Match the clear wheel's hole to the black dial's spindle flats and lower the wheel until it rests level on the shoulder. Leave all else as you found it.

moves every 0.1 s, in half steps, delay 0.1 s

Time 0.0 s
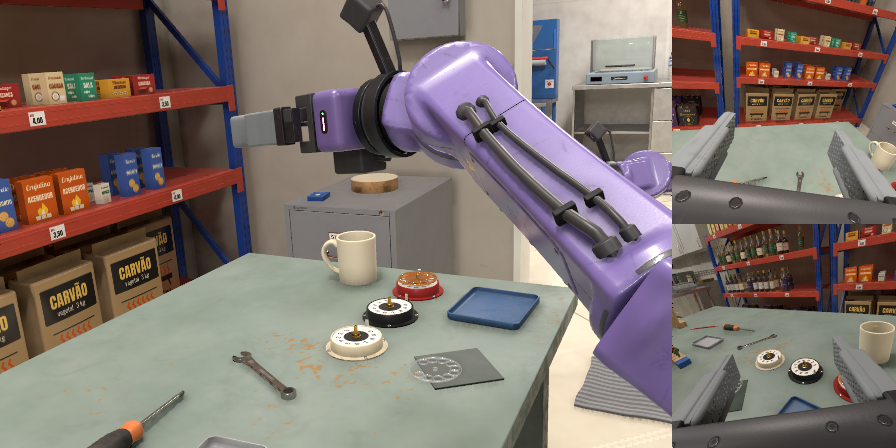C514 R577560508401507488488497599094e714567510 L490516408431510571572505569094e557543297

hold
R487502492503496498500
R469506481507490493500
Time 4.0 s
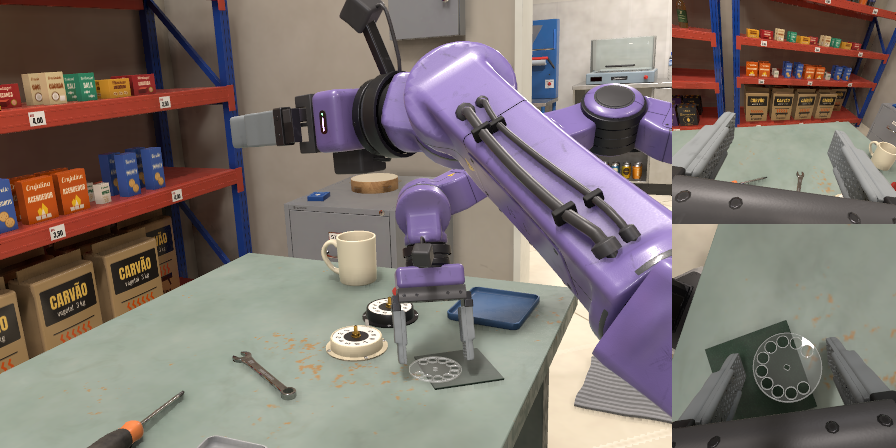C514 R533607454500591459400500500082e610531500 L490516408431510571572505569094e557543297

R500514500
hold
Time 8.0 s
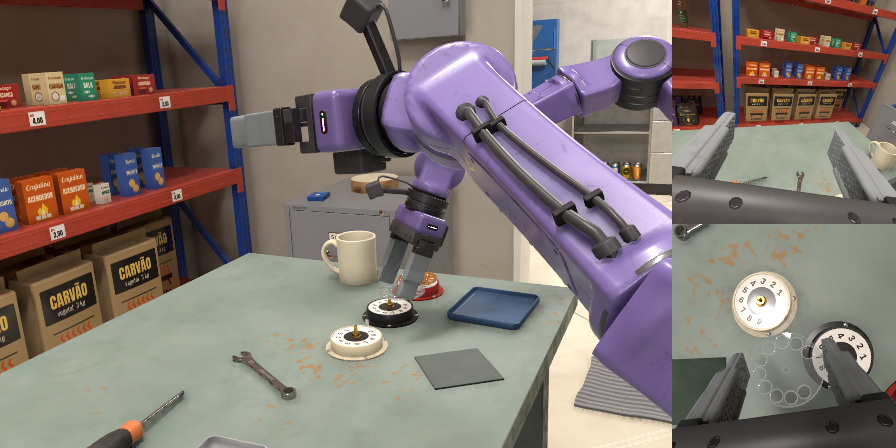C514 R522592495460591492482501598074e622513504 L490516408431510571572505569094e557543297

R488506558502552499500
R488510555503552500500
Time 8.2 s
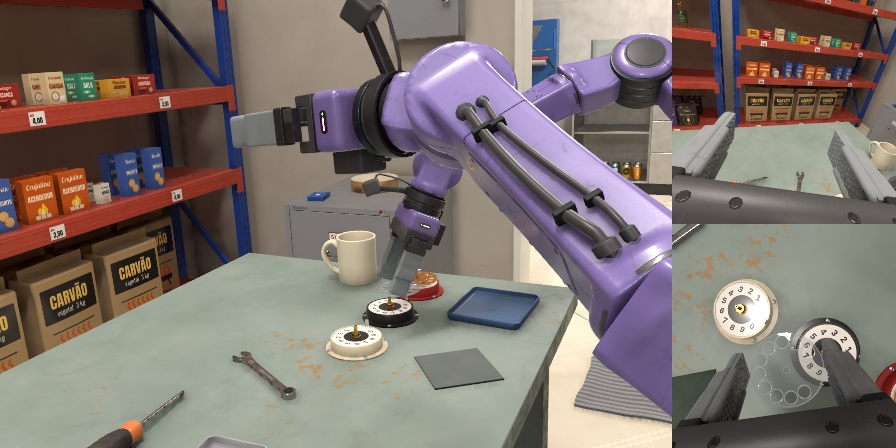C514 R521592499460591496492501600074e621512502 L490516408431510571572505569094e557543297

R489512553501550502500
R491516549501550502500
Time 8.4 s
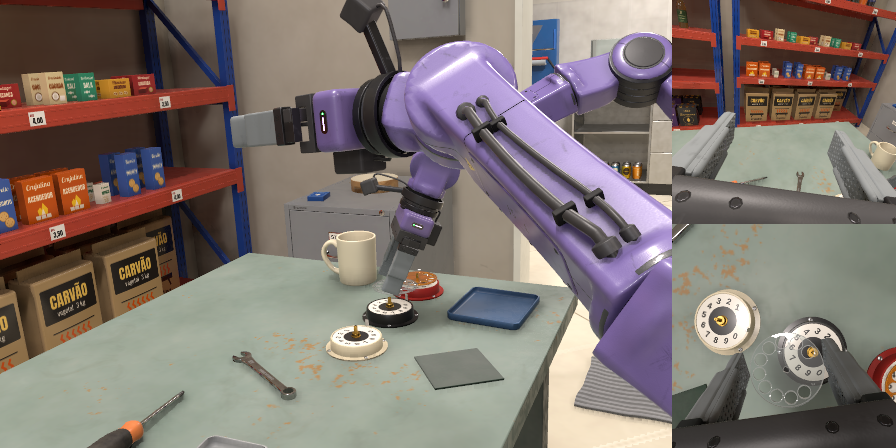C514 R520593504460591504510500599074e620512500 L490516408431510571572505569094e557543297

R492518540500546500500
R495522531500540500500
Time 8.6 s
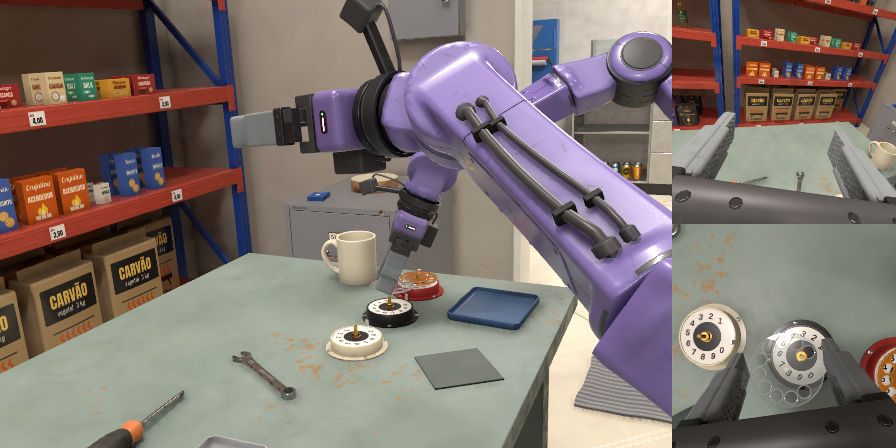C514 R519594507460591508520500598074e618512499 L490516408431510571572505569094e557543297

R498520521500532500500
R498518511500524500500e484500477
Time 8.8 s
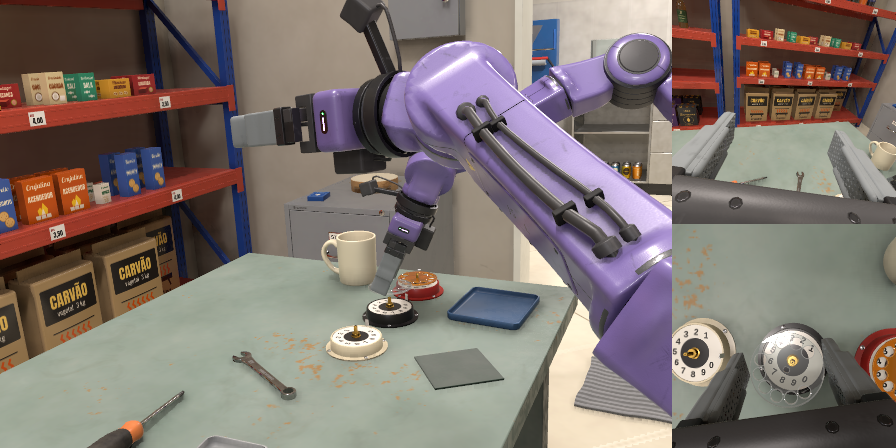C514 R519596510461591512531501595074e617513497 L490516408431510571572505569094e557543297

hold
R501506502
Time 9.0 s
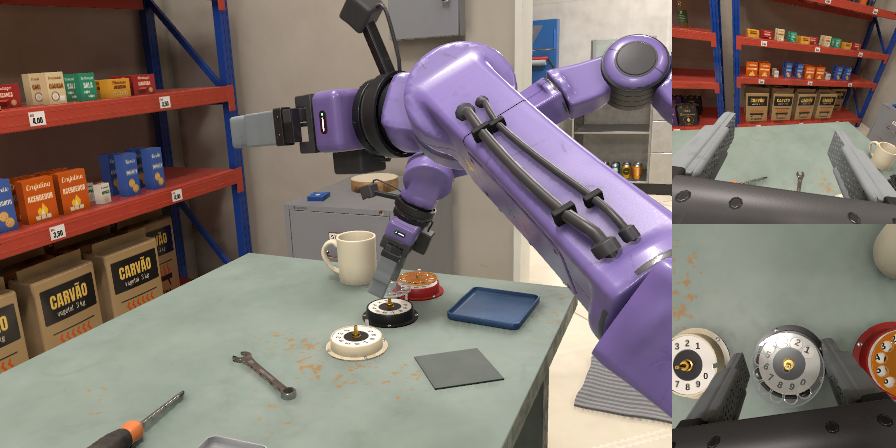C514 R519597511462591514537501593074e615513496 L490516408431510571572505569094e557543297

hold
hold
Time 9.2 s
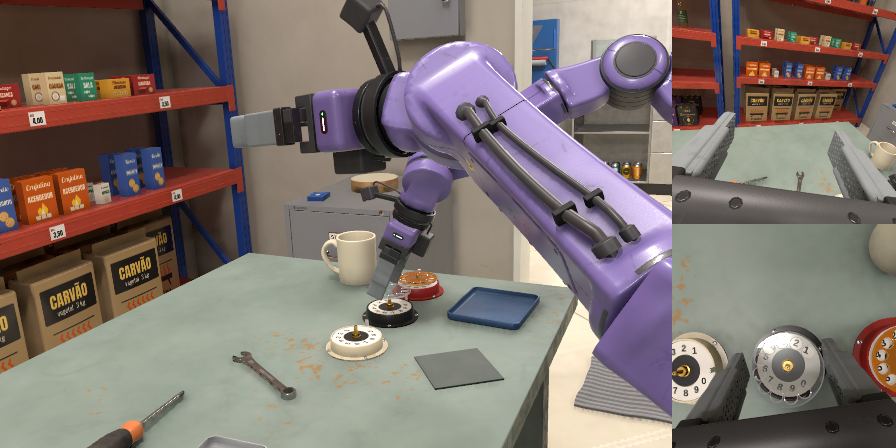C514 R518598511462591515539500592074e615512495 L490516408431510571572505569094e557543297

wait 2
R500504500
R500508500
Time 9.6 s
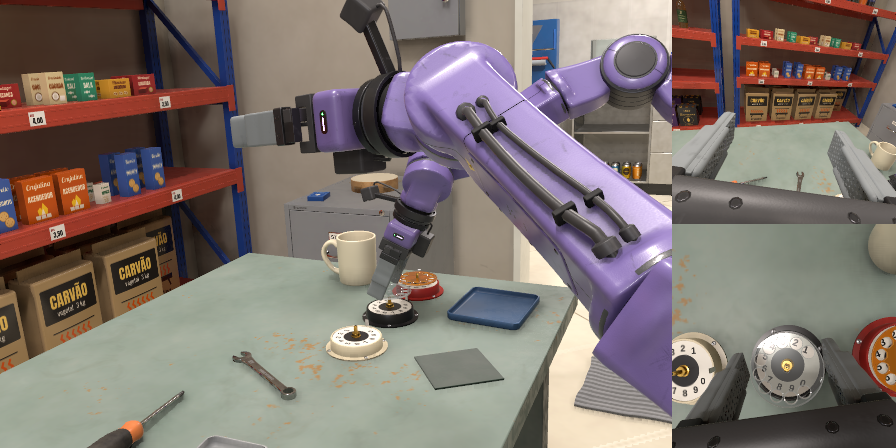C514 R519598511462591515539500592074e615512495 L490516408431510571572505569094e557543297

R500512500
R500512500
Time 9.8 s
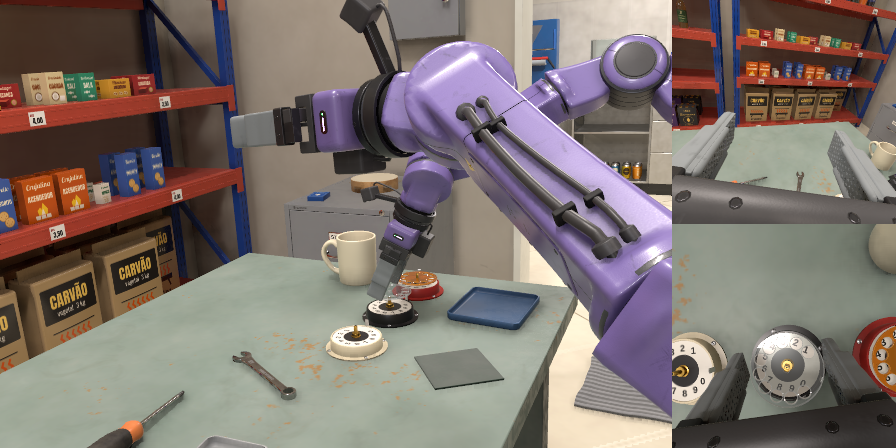C514 R519599511462591515538500592074e615513495 L490516408431510571572505569094e557543297

R500510500
R500508500
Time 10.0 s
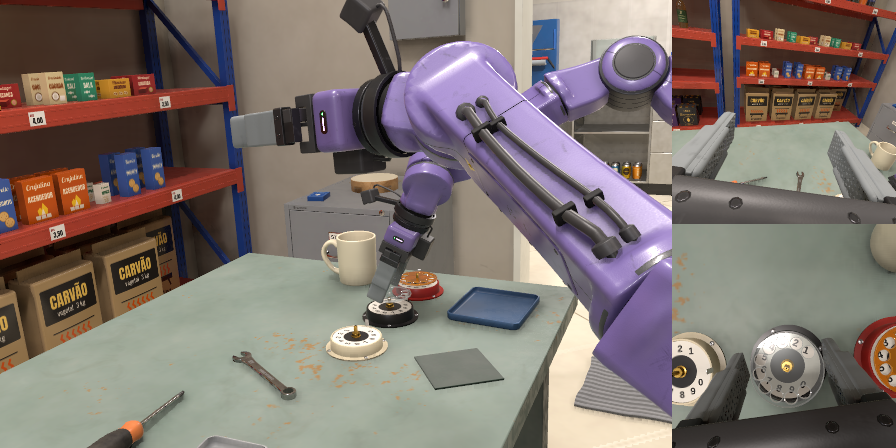C514 R519600511462591515538500592074e615513495 L490516408431510571572505569094e557543297

R500508500
R500510500
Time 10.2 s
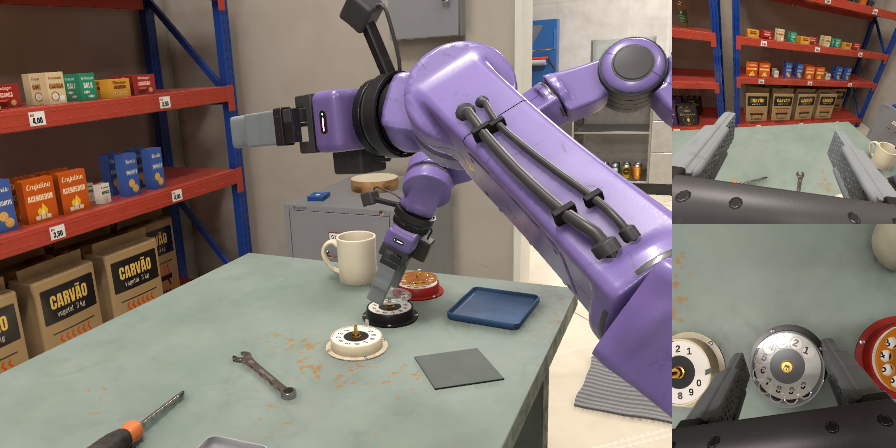C514 R519600511462591515538500592074e615514495 L490516408431510571572505569094e557543297

R500512500
R500514500
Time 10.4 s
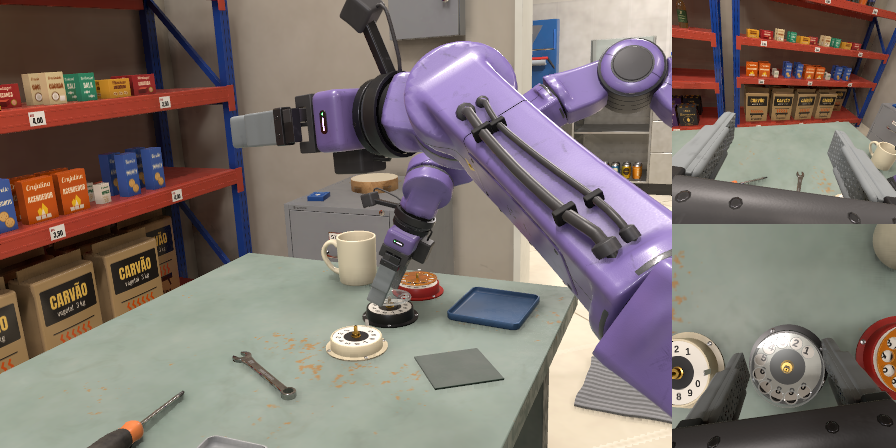C514 R519601511462591515538500592074e614514495 L490516408431510571572505569094e557543297

R500512500
R500510500
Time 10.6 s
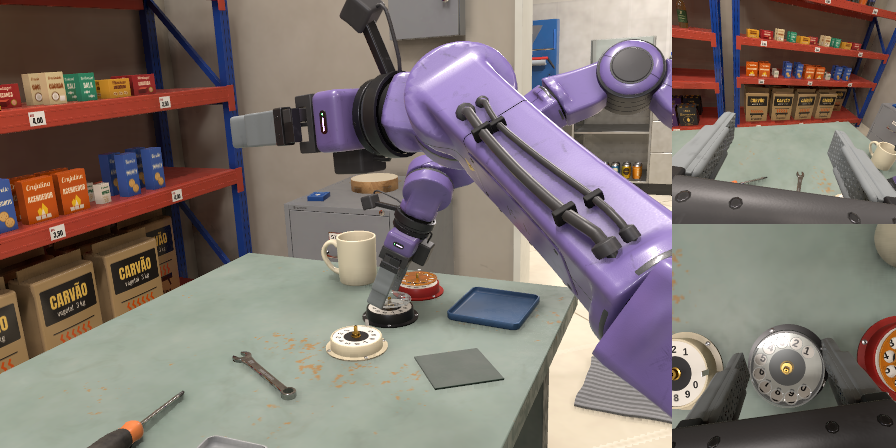C514 R518602511462591515539500592074e614515495 L490516408431510571572505569094e557543297

hold
hold
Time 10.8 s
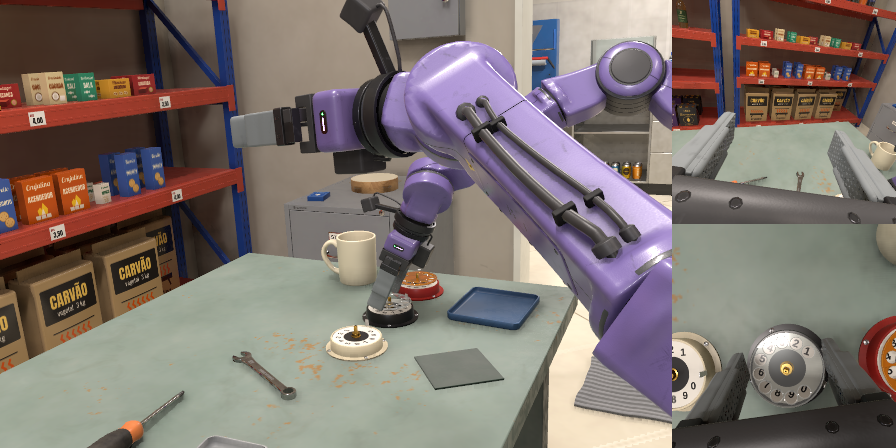C514 R518603511462591515538500592074e614515495 L490516408431510571572505569094e557543297

hold
R500502500500500500520
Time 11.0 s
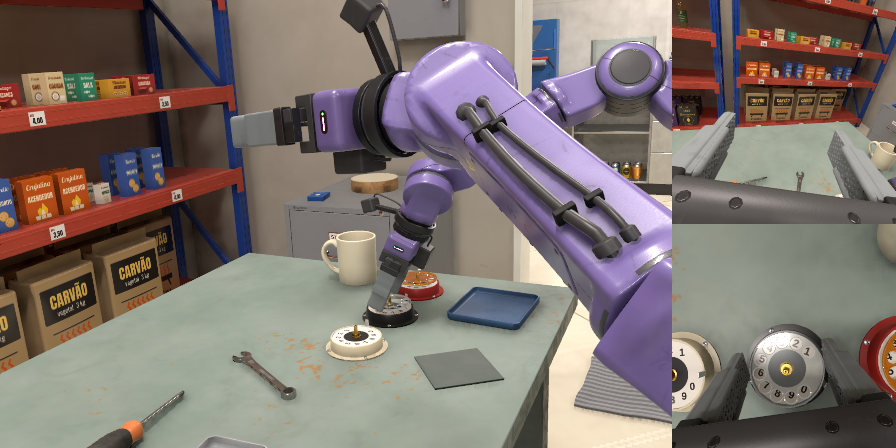C514 R518603511462591515538500592074e614515495 L490516408431510571572505569094e557543297

hold
hold
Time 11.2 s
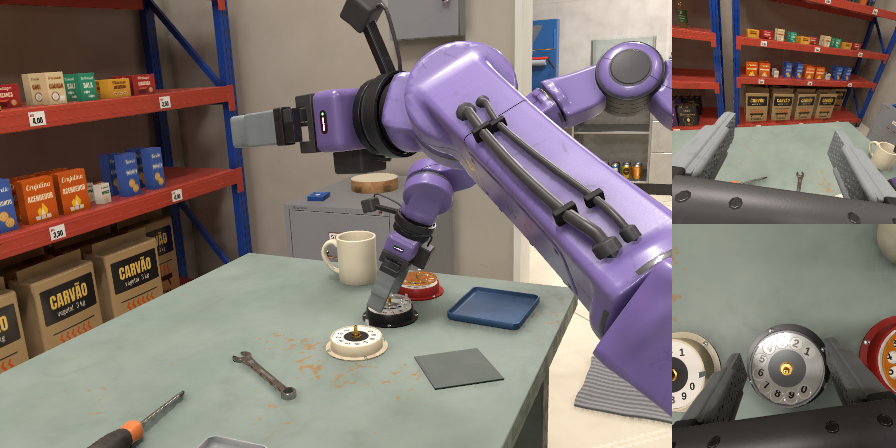C514 R518603511462591515538500592094e614515495 L490516408431510571572505569094e557543297

hold
R500496500
R502486499
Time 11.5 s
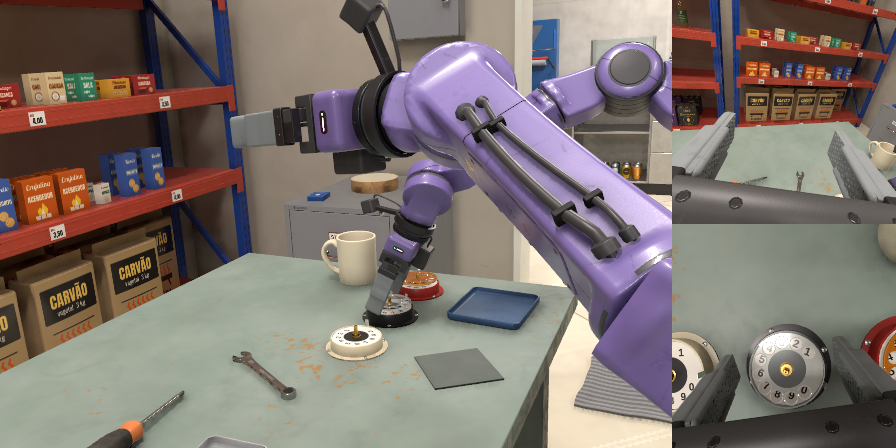C514 R518603511462591515538500592094e614515495 L490516408431510571572505569094e557543297

R502470499
R508440497
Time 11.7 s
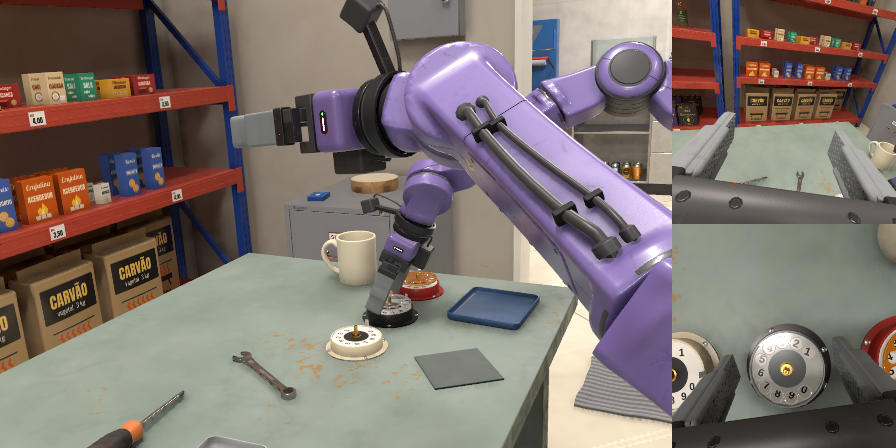C514 R518602511462591515539500592094e614514495 L490516408431510571572505569094e557543297

R514412495
R521392492
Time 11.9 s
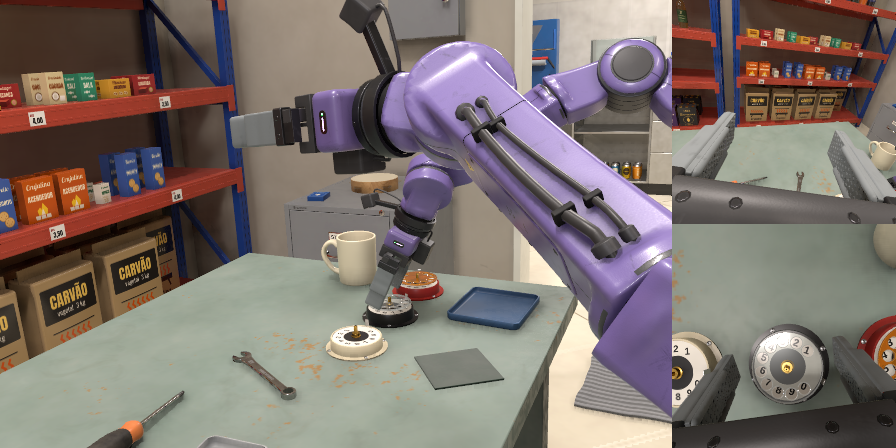C514 R519598510462591515538500592094e616511495 L490516408431510571572505569094e557543297

R529388489
R531404488e543442488
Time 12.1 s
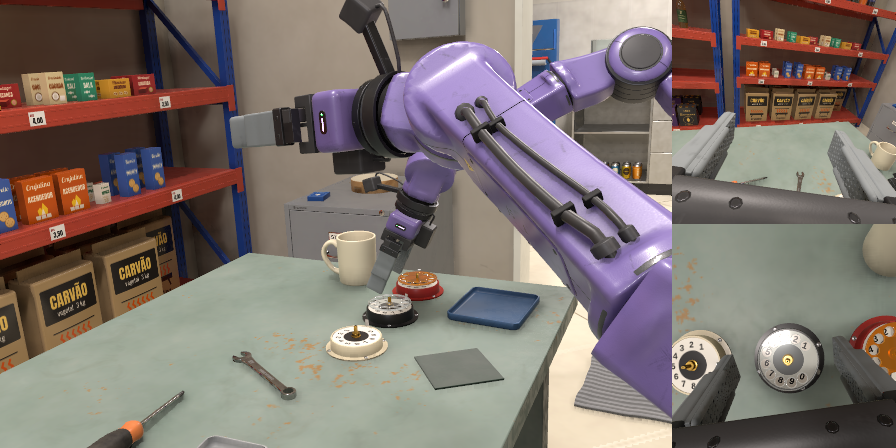C514 R521587509462591515538500592094e620506495 L490516408431510571572505569094e557543297

R527424490
R517454493
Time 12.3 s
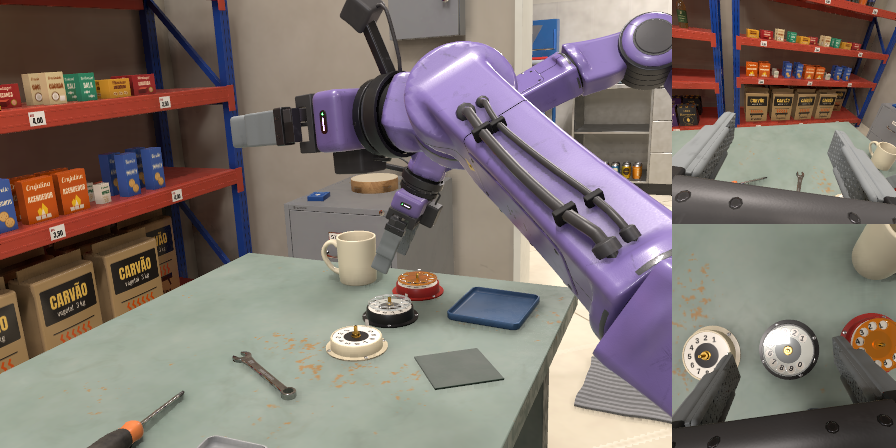C514 R523581509462591515538500592094e623502494 L490516408431510571572505569094e557543297

R509476496
hold
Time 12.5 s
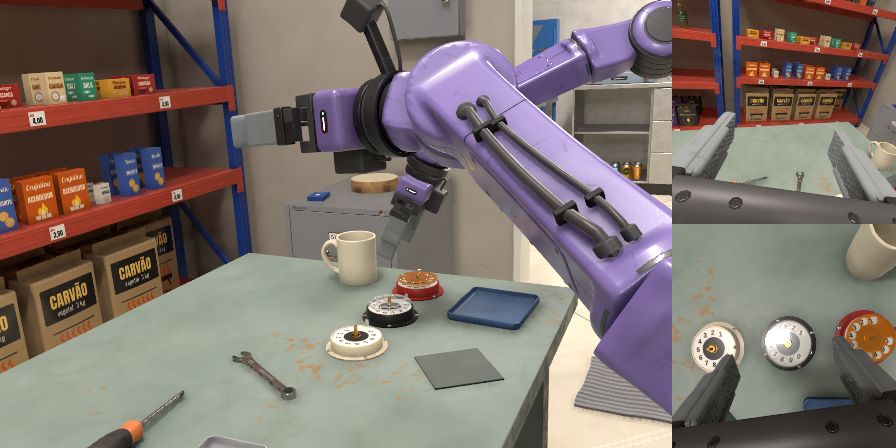C514 R525577508462591515538500592094e625500494 L490516408431510571572505569094e557543297

hold
hold
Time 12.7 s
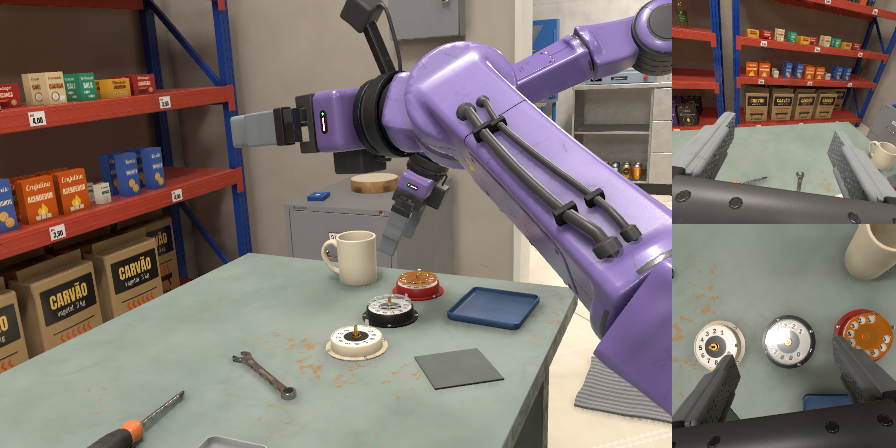C514 R525577508462591515538500592094e625500494 L490516408431510571572505569094e557543297

hold
hold
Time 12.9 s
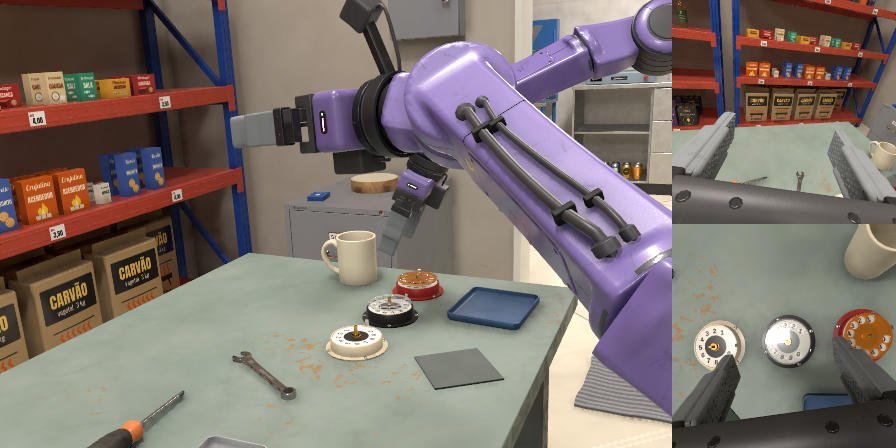C514 R525577508462591515538500592094e625500494 L490516408431510571572505569094e557543297

hold
hold
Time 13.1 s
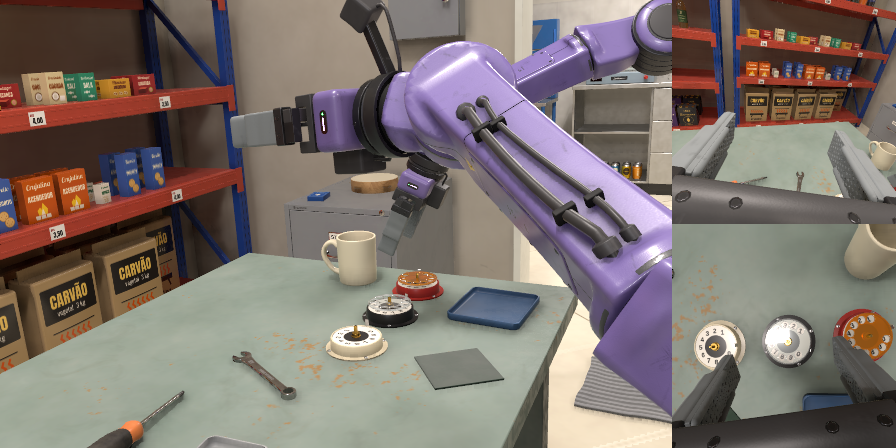C514 R525577508462591515538500592094e625500494 L490516408431510571572505569094e557543297

hold
hold
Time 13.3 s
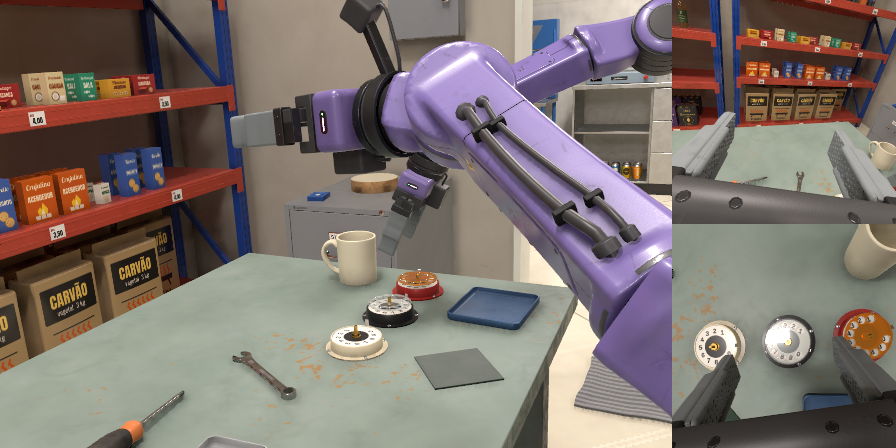C514 R525577508462591515539500592094e625500494 L490516408431510571572505569094e557543297

hold
hold
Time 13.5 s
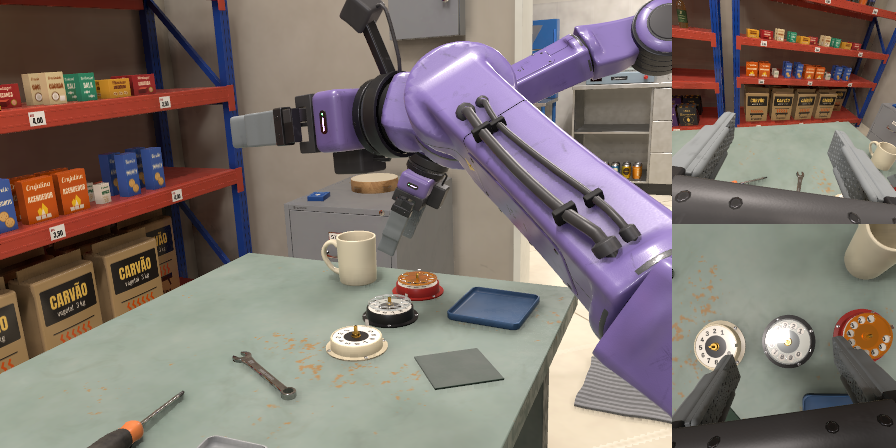C514 R525577508462591515538500592094e625500494 L490516408431510571572505569094e557543297

done
